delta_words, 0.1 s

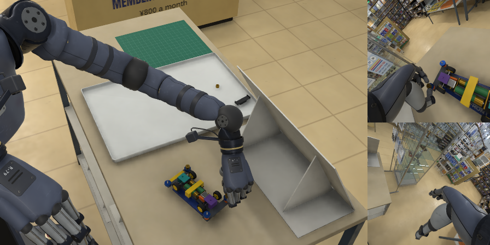R -190 542 341, 0 100 0, 90 0 -43, 96, tips 15 -12 123, 21 106 124, 4 106 125, -13 107 122, -28 104 102. L 122 966 695, 0 100 0, -19 0 98, 7, tips 17 -31 106, 18 -63 108, 7 -44 74, -10 -40 66, -22 -39 59. Base. Camera 1010, 0 70 71, 100 0 0

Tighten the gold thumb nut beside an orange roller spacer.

R right 0t500500500 L away 1 ccw 9 close 1t500500500i501500500m500500500r500501499l500500500 B500500500
